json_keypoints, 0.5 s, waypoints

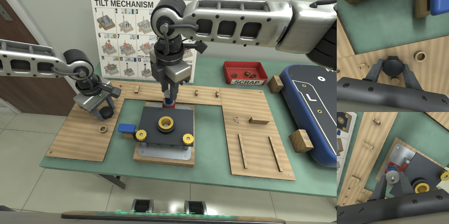R 422 9 130, 0 0 -100, -79 -61 0, 32. L 420 242 18, 0 0 -100, -88 48 0, 51. Base. Head 2 55. Camera 112 2 467, 57 2 -82, 3 -100 0
{"right": {"points": [421.9, 8.6, 249.8, 442.7, 24.8, 129.8, 401.5, -7.4, 129.7]}, "left": {"points": [420.6, 241.7, 137.9, 389.6, 258.6, 17.9, 451.4, 224.6, 17.9]}, "base": [0.0, 0.0, 0.000], "head": [0.028, 0.960]}

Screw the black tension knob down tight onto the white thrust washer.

{"right": {"points": [422.5, 7.8, 251.5, 448.1, 28.3, 131.6, 396.1, -11.1, 131.4]}, "left": {"points": [420.6, 241.7, 140.8, 394.0, 256.2, 20.9, 447.0, 227.0, 20.8]}, "base": [-0.3, 0.0, 0.000], "head": [0.030, 0.958]}
